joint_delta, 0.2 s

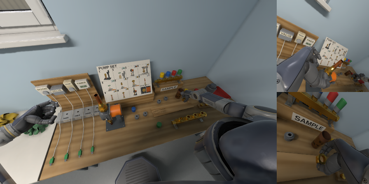R joints 76 72 -117 59 66 -23 30, 500 -561 99, 0 -1 -100, 91 -41 1, 31, tips 15 23 124, 24 69 125, 6 69 125, -10 42 56, -22 42 51. L joints 90 31 -48 101 99 -88 21, 413 288 402, 8 -95 -30, -100 -9 0, 30, tips 16 -16 107, 16 -78 107, 6 -44 74, -10 -40 66, -22 -39 59. Torso joints 780. Base. Head -14 49. Camera 109 -20 789, 64 -16 -75, -25 -97 0

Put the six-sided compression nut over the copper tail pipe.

R534545534531717470208486t502521494i499489497m500489496r500500501l500500500 L500500500500500500500501t500500500i500500500m500500500r500500500l500500500 B500500500
